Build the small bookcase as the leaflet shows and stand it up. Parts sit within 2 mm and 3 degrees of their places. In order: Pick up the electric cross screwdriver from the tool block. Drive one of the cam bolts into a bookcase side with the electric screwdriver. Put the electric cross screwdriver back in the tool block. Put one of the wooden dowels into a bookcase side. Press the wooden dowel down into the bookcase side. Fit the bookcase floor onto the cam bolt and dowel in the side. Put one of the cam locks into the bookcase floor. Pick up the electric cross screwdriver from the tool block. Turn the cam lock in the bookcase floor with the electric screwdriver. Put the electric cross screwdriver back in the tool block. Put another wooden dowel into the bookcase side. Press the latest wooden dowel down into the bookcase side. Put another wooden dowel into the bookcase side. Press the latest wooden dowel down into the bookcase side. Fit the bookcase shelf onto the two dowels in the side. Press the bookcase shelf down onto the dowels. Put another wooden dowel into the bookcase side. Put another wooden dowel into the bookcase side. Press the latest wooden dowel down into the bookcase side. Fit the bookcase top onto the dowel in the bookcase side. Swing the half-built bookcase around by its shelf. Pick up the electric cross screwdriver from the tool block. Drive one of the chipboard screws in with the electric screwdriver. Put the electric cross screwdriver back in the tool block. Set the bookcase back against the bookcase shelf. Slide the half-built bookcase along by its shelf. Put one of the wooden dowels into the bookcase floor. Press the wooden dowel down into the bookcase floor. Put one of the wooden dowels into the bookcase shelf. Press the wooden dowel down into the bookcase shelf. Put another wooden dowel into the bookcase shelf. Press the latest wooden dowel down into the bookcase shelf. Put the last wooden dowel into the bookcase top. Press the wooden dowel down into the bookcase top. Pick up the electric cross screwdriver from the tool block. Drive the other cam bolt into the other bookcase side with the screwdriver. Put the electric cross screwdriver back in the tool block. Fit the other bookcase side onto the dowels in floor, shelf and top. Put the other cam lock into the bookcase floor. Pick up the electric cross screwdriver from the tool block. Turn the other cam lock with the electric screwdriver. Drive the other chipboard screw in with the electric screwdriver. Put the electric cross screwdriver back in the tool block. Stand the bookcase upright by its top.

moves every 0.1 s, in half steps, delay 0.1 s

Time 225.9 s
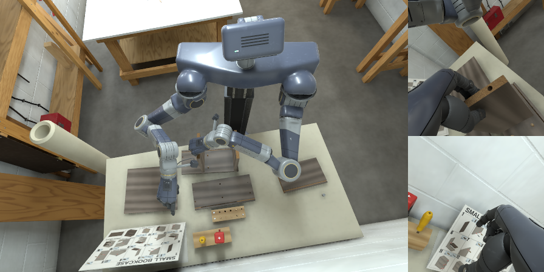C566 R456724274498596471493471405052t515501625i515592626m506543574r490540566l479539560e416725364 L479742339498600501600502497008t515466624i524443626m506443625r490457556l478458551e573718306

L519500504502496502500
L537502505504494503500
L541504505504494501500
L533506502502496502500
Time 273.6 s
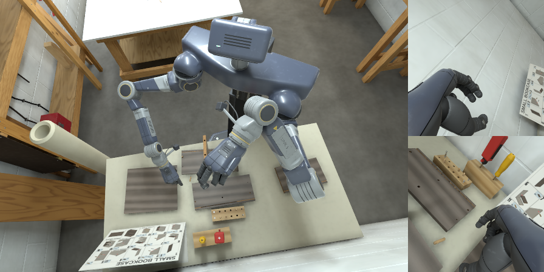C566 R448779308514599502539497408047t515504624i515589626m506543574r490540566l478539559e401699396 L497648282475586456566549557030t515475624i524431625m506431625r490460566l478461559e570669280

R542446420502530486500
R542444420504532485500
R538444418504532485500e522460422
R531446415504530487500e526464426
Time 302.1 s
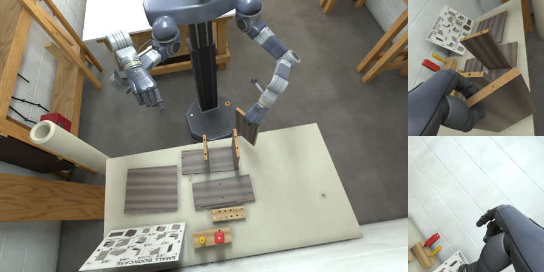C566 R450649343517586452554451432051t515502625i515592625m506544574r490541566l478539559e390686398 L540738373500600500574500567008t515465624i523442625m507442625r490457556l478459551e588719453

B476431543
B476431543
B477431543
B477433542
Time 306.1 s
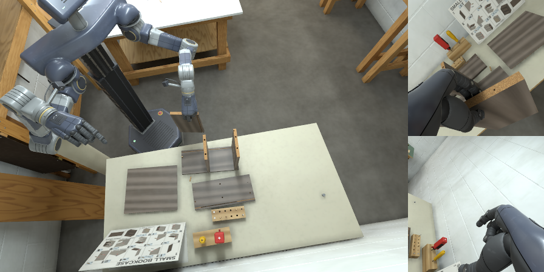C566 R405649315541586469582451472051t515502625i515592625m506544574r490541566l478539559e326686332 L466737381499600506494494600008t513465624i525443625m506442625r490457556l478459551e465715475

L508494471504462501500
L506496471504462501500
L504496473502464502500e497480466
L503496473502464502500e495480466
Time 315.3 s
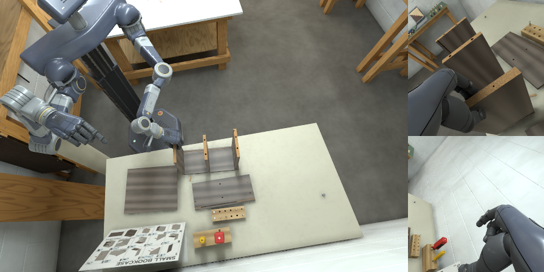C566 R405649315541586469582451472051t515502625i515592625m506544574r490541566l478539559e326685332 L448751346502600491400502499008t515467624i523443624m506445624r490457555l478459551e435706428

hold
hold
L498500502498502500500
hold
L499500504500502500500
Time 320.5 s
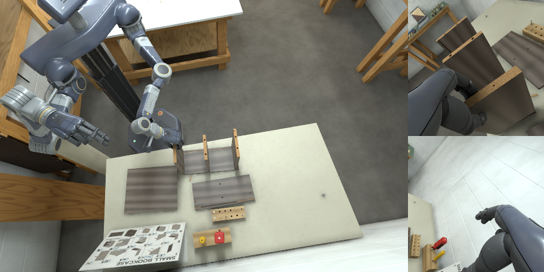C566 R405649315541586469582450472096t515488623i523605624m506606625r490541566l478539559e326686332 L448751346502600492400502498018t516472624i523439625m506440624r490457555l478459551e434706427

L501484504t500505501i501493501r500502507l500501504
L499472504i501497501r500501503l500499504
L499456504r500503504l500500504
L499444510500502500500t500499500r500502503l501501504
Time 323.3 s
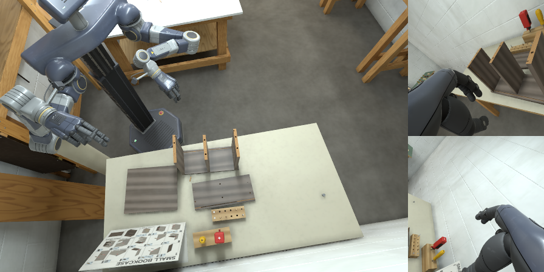C566 R405649315541586468581450470096t515488623i523605624m506606625r490541566l478539559e329686334 L449724402523596482425529560034t515478625i524429626m506429625r490460566l479461560e475707478

L507500505 B525532476
B530537471
B534541467
B537545464
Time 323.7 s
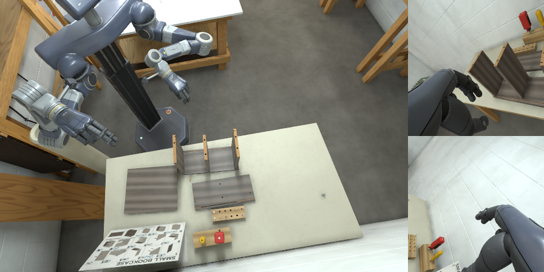C566 R413649316538586465579450464096t515488623i523605624m506606625r490541566l478539559e338686341 L464724399521596481430529566034t515478625i524429626m506429625r490460566l479461560e496707471

B539549462
B542551460
B544553458
B544553458
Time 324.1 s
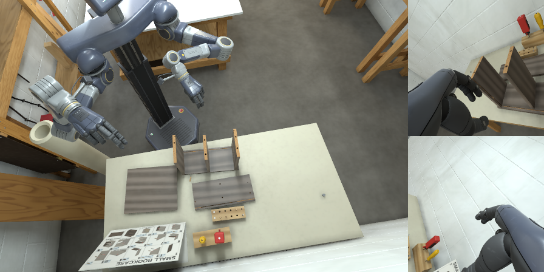C566 R422649315533586460574450455096t515488623i523605624m506606625r490541566l478539559e351686349 L483724391519596478439529574034t515478625i524429626m506429625r490460566l479461560e525706459

B543553458
B543552459
B542551460
B539548462
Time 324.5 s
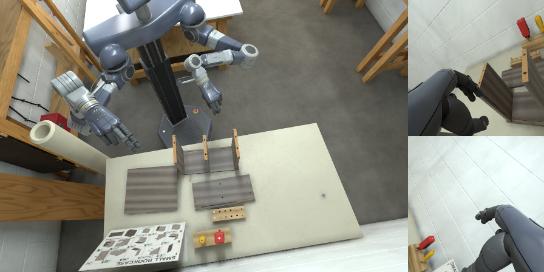C566 R433649312528586456568451446096t515488623i523605624m506606625r490541566l478539559e366686355 L503724380516596476449529581034t515478625i524429626m506429625r490460566l479461560e552706442

L498500502 B536544465
B532540468
B528536472
B524531476
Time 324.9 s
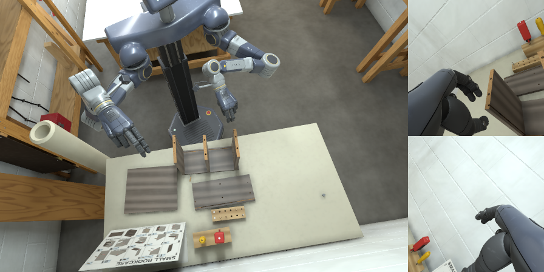C566 R441649309523586454562451439096t515488623i523605624m506606625r490541566l478539559e378686359 L518724370513596474457529586034t515478625i524429626m506429625r490460566l479461560e572706427

B519524481
B514517486
B509511492
hold
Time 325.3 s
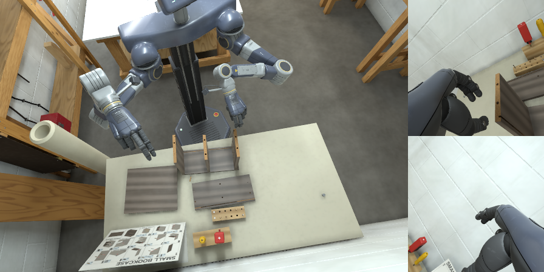C566 R446649308520586453558451436096t515488623i523605624m506606625r490541566l478539559e384686360 L525724364511596474462529588034t515478625i524429626m506429625r490460566l479461560e581706419

hold
hold
hold
hold
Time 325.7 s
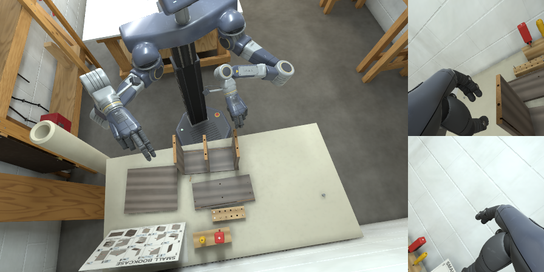C566 R444649308521586453558450436096t515488623i523605624m506606625r490541566l478539559e384686360 L524724364512596474462529588034t515478625i524429626m506429625r490460566l479461560e581706419

hold
hold
hold
hold
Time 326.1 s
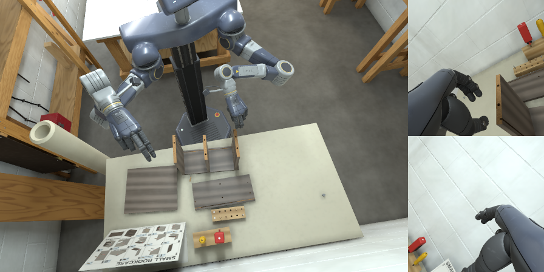C566 R445649307520586453558451435096t515488623i523605624m506606625r490541566l478539559e384686360 L525724364512596474462529588034t515478625i524429626m506429625r490460566l479461560e581706420

hold
hold
hold
hold
hold
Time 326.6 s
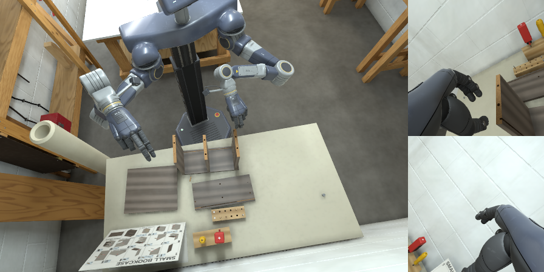C566 R445649307520586453558450435096t515488623i523605624m506606625r490541566l478539559e384686360 L525724364512596474462529588034t515478625i524429626m506429625r490460566l479461560e581706419

hold
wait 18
R501528508503492504500t500510501i500490501m500494500 L502502500502510500500
R502560512507482509500t500516501i500484501m500488500 L501504496504522497500
R502584512510474513500t500515501i500486501m500488500 L503506492504530497500
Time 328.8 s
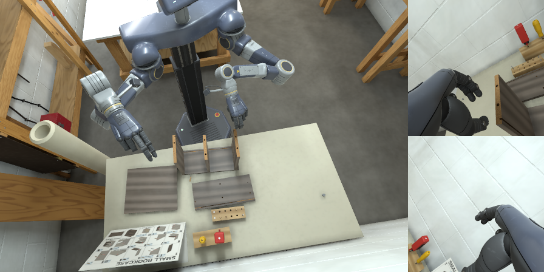C566 R445656309521587456564454438087t515497624i523596625m506601625r490541566l478539559e384690360 L525725363510596475469527591034t515478625i524429626m506429625r490460566l479461560e583707422

R502596512512470515500t500512500i500488500m500488500 L503506490504536497500
R501602510512468515500t500514500i500488500m500488500e498564512 L503506492506538497500e527502549
R501602510512468515500t500514500i500489500m500488500e498558514 L503506492506538497500e522502545
R500602512512468515500t500512500i500488500m500488500 L501506490504538497500e520502542
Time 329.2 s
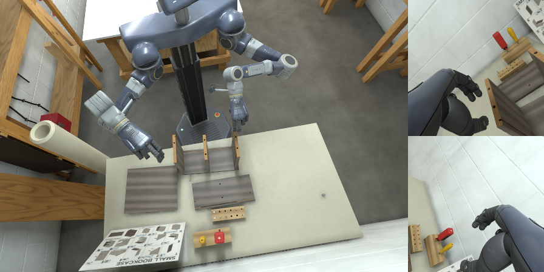C566 R445678311520593469581467452054t515514624i523580625m506585625r490541566l478539559e384704363 L525726360506597476496524597034t515478625i524429626m506429625r490460566l479461560e588708432

R500602516512470515500t500509500i500495500m500488500 L501508490504538497500
R503602522512470515500t500502500i500495500m500490500 L503508490506536497500
R506600527512468515500t500502500i500497500m500495500 L503508490506536497500
R507596535512470515500m501500500 L503506490506538497500
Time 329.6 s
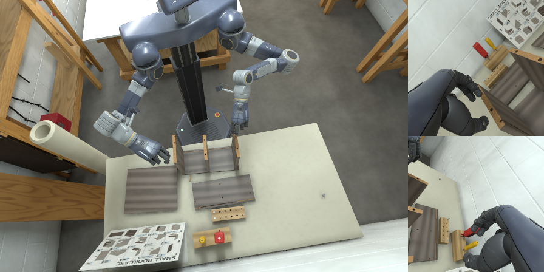C566 R446701315515597482593480471037t515520624i523573626m506572625r490541566l478539559e385717367 L525728358502598479524519595034t515478625i524429626m506429625r490460566l479461560e591708438

R506594544512472515500t500506499i500496499m500498499r500500498l501500498e503544524 L501506490506538497500
R507592552510472515500t500501500i500499500m500499500r500499500l501500500e498540529 L501506492504538497500
R506588558510472513500t500504499i500497499m500496499r500500499l501500499e486530532 L501508492504538497500
R506584562510474513500t500498500i500501500m500500501r500500501l500500501e482526535 L503508490506538497500
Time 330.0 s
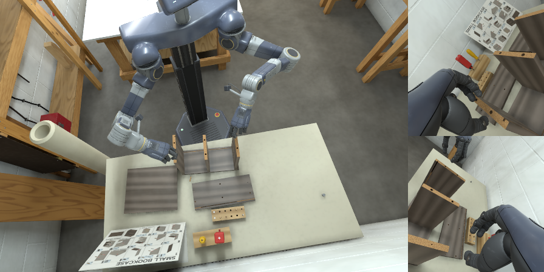C566 R447722326507599492599492490032t515524624i523570625m506571625r490540565l479539559e384726374 L525730355499599483551515585034t515478625i524429626m506429625r490460566l479461560e591707439

R506578562510476511500e478518535 L501508490506538497500
R505566554509480509500e486516530 L501508490505538495500
R504550544507486507500e497518521 L501508490503538496500
R501526526505492505500 L501506490504538497500
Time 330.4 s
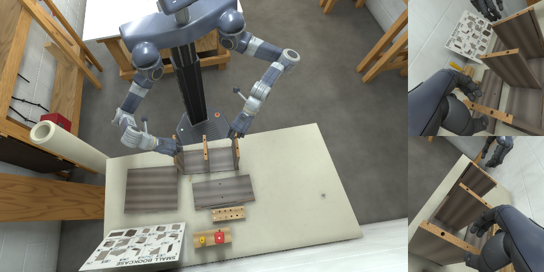C566 R448737338501600499600499505034t515522624i523571625m506571626r490540566l479539559e381730380 L525732352498599488573510568034t515478625i524429626m506429625r490460566l479461560e590706435

L501508490506538497500
L500508488505538495500
R500498500 L500506488505538495500
L501506490506538497500e481488460
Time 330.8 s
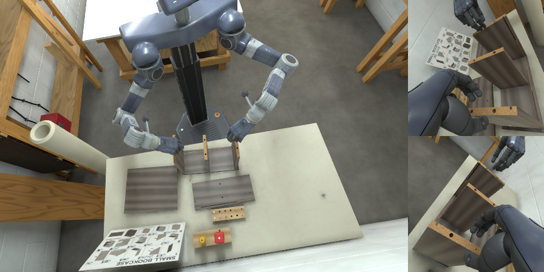C566 R448738339500600501600500507034t515522624i523571625m506571626r490540566l479539559e382730381 L525734350498600493590505544034t515478625i524429626m506429625r490460566l479461560e586706427

L501508490506536497500e478484459
L501508490505536495500
L501506490503536496500
L501506492504532497500
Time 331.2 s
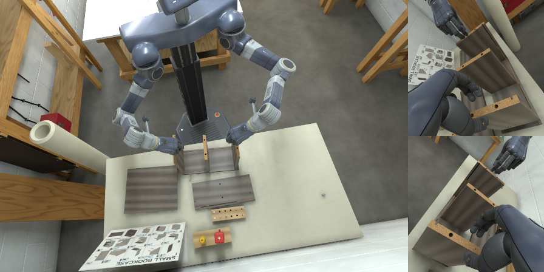C566 R448738339500600500600500506034t515522624i523571625m506571626r490540566l479539559e382730381 L526736347499600498598501518034t515478625i524429626m506429625r490460566l479461560e581703418

L499504494504524497500
L500502498502512498500
hold
hold
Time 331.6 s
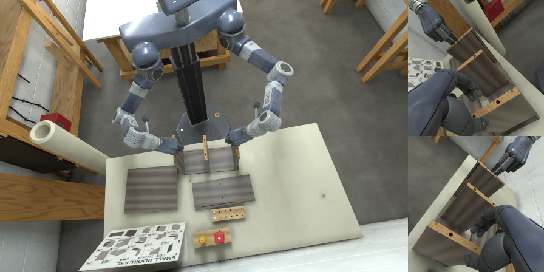C566 R448738338500600501600500506034t515522624i523571625m506571626r490540566l479539559e382730381 L525737346500600500600500507034t515478625i524429626m506429625r490460566l479461560e578702414

hold
hold
hold
R501500504 L500502502
hold
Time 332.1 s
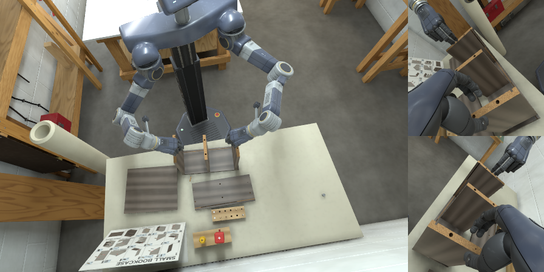C566 R448738339500600500600500506034t515522624i523571625m506571626r490540566l479539559e382730381 L525737346500600500600500507034t515478625i524429626m506429625r490460566l479461560e578702414

hold
hold
R502498502e494492499
Re478476499
Re468464500
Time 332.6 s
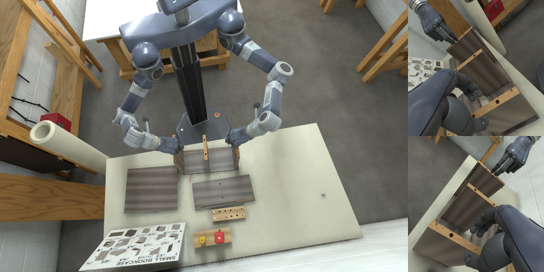C566 R448738339500600500600500506034t515522624i523571625m506571626r490540566l479539559e379728381 L525737346500600500600500507034t515478625i524429626m506429625r490460566l479461560e578702414

Re468462502
hold
hold
hold
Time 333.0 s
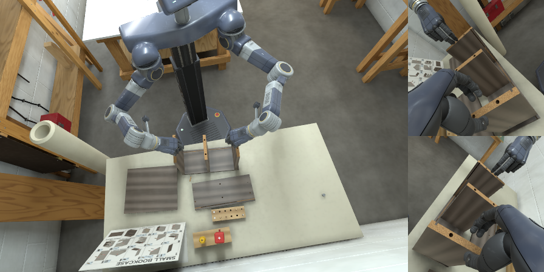C566 R448738339500600500600500506034t515522624i523571625m506571626r490540566l479539559e375723381 L525737346500600500600500507034t515478625i524429626m506429625r490460566l479461560e578702414

R501520504498498498500e497508508 L503520504
R499540506 L503538504
R499542506 L503540504
R501534504 L502534502e496514503
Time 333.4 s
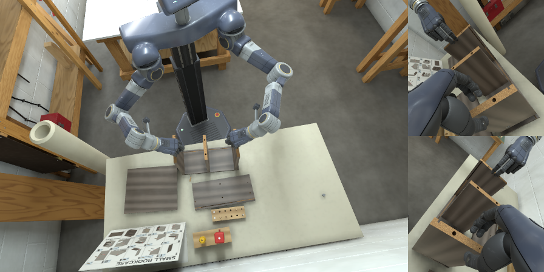C566 R448743339501600500600499507034t515522624i523571625m506571626r490540566l479539559e375727385 L526742346500600500600500507034t515478625i524429626m506429625r490460566l479461560e577706415

R501530504 L502530502e498508502
R500528502 L500526502
R500516502 L501516504
hold
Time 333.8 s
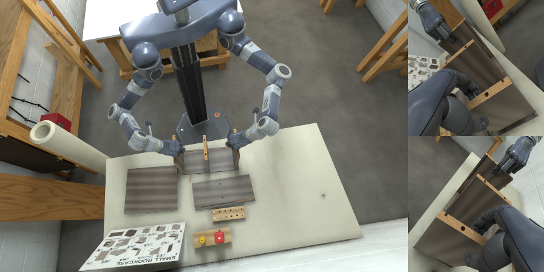C566 R448750339501600500600499507034t515522624i523571625m506571626r490540566l479539559e376730387 L526749346500600500600500507034t515478625i524429626m506429625r490460566l479461560e577708416

hold
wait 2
Rt500503500i500497500m500495499 Lt500495500i500505500m500504500
Rt500504500 Lt500494500i500506500
Ri500496501m500495500 Lt500494500i500506500m500505500
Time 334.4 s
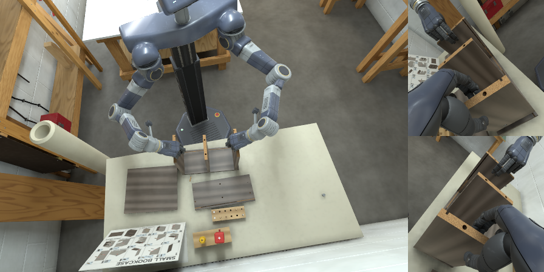C566 R448750339501600500600499507031t515524624i523569625m506569625r490540566l479539559e376730387 L526749346500600500600500507030t515476625i524431626m506431625r490460566l479461560e577708416

Rt500503500i500496500m500496500 Lt500495500i500506500m500505500
Rt500503500i500495500m500496500 Lt500495500i500506500m500505500
Ri500494500m500495500 Lt500495500i500506500m500505500
Rt500503500m500495500 Lt500495500i500506500m500505500
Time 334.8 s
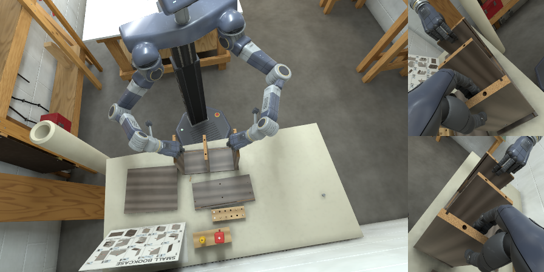C566 R448750339501600500600499507022t515527624i523564625m506564625r490540566l479539559e376730387 L526749346500600500600500507016t515469625i524438626m506437625r490460566l479461560e577708416

Rt500503500i500495500m500495500 Lt500495500i500501499m500505500
Rt500503500i500494500m500495500 Lt500499499i499503499m500501500
Rt500503501i500494500m500501500 Lt502479492i497512496m499509496r500500499l500500499
Rt499504500i500500499 Lt505461479i496523491m499518490r500500497l500500497
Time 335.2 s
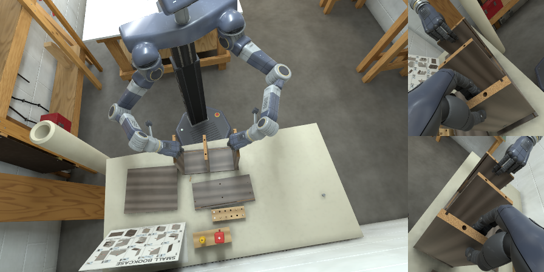C566 R448750339501600500600499507014t516531624i524559626m506559626r490540566l479539559e376730387 L526749346500600500600500507012t515467625i524440626m507440626r490460566l479461559e577708416

Rt500501500i500497499m500498499 L500500502t508451467i495529485m498525484l501500497
Rt502520492i498487495m499488495r500500499l500500499 Lr500500497
Rt505537481i495476490m499478489r500500497l500500497 Lt506451467i489528485m495524485r500500497l501499497
Rt508548468i493470484m498474484 Li493530484m497525485
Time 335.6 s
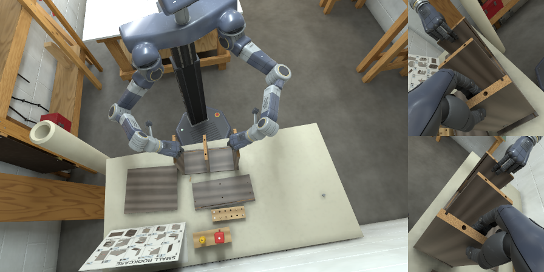C566 R448750339501600500600499507010t515533624i524558626m506558625r490540565l479539559e376730387 L526749346500600500600500507008t515464624i524441626m507441625r491460562l479461556e577708416

Ri492472485m499475485r500500497 Lr500500497l500500498
Rt508548468i491472485r500500497l501501498 Lr499500497l500500498
Ri492471484m498475485l501501498
Rr500500497l501501498
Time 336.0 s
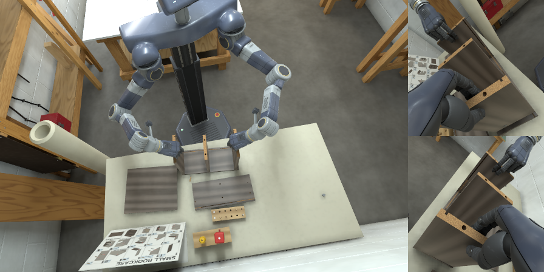C566 R448750339501600500600499507008t516534623i525557626m506558625r490540561l479540555e376730387 L526749346500600500600500507008t515464624i524441626m506441625r490460559l479460553e577708416

Lr500499498l500499499
R498500502500502500500i493470484r500501497l500500498
R498500502500504500500
R498498502500506502500 Lr500498499l500499499
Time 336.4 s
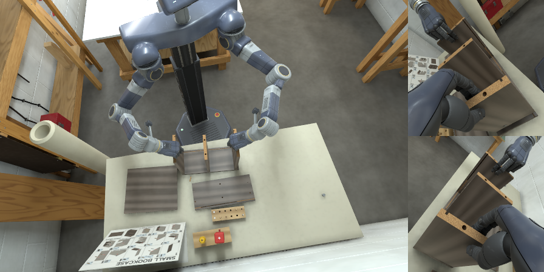C566 R448750339501600500600499506008t515534623i524557626m506558625r491541558l479541553e376730388 L526749346500600500600500507008t515464624i524441626m506441625r490459557l478459552e577708416

Rt508547469r499501498l500501498
hold
hold
Rt503527488i496484493m499486493 Lt504472488i497516494m499514494
Rt500500499i500499500m500499500r501500501l500499501 Lt500501500i500501500m500501500
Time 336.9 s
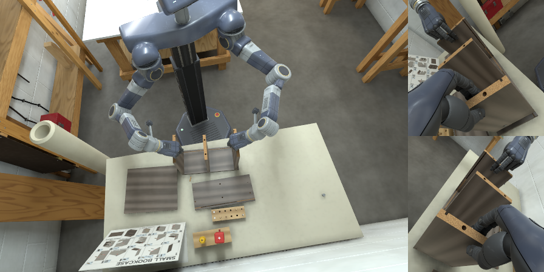C566 R448750339501600500600499504009t515534624i524557626m506558625r490542556l478542551e376730388 L526749346500600500600500507008t515464624i524441626m506441625r490458556l478458551e577708416

Rt500499500i500501500m500501500 Lt500501500i500499500m500499500
R498500502t500498500i500503500m500503500r500500501 Lt500502500i499497500m500498500
Rt500498500i500504500m500503500 Lt500502499i499496499m500497499
Rt500494500i500508499m500507500r500499502l501500502 Lt500508499i499493499m500492499r500501502l500501501
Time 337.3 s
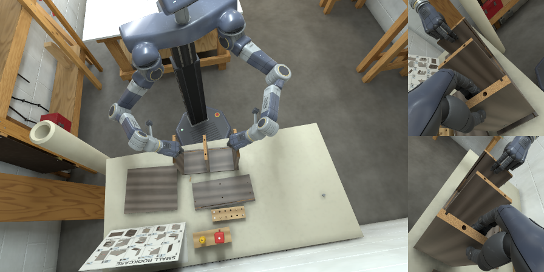C566 R447750339500600500600500504015t515531624i524561626m507561625r490542557l478541552e376730388 L526749346500600500600500507015t515467624i524438626m507438625r490458556l478458551e577708416

Rt500490501i500513499m500514500r500500504l500500503 Lt500512500i500490499m500486499r500503503l500501503
R501498504i500510499m500510499r500499503l500499503 Lt500509501i500492500m500491501r500502506
Rt500496501i500505500m500505500l501498503 Li500496500m500497501r500501504l501502506
Rt500499500m500499500r500500502l501498503 Lr500500503l500500503
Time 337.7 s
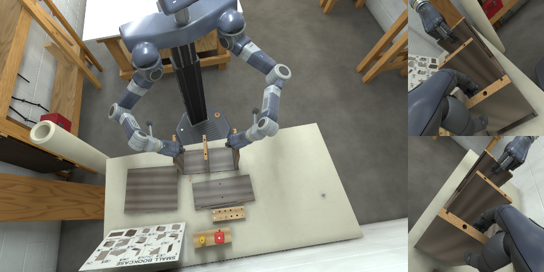C566 R447750339500600500600500504036t515522625i524572625m507573625r490541561l478539555e376730388 L526749346500600500600500507035t515478624i524429625m507427625r490460561l478460555e577708416

Rr500500502l501499503 Lr500500502l500500503
Rr500500502 Lr500500502l500500502
Rr500500502 Lr500500502l501501503
Rr500500502l500500501 Lr500500502l501500501
Rr500500502 Lr500500502l501500501
Rr500500502l500501501
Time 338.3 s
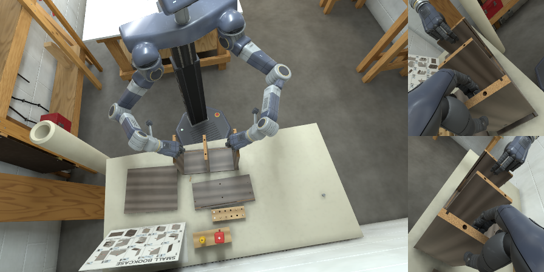C566 R447750339500600500600500504035t515522624i524572625m507571625r490541565l479539559e376730388 L526749346500600500600500507035t515478624i524429625m507428625r490460566l479461560e577708416

R500498502 L501498504
R500496502 L501496504
R500490502 L500490502
R501482504 L500482502
R501474504 L500474502
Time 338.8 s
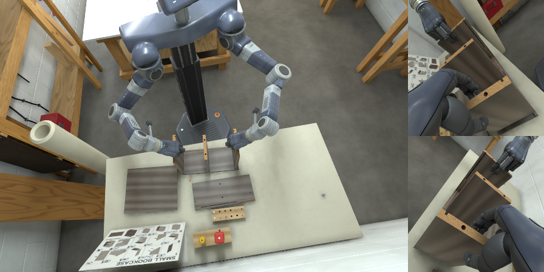C566 R447748339500600500600500504035t515522624i524572625m507571625r490541566l479539559e375729387 L526747346500600500600500507035t515478624i524429625m507428625r490460566l479461560e577707416

R500466502 L501468504
R506456503 L507460505500498502500
R515444504e496466470 L517450510498494502500
R533436506 L543452518495486505500
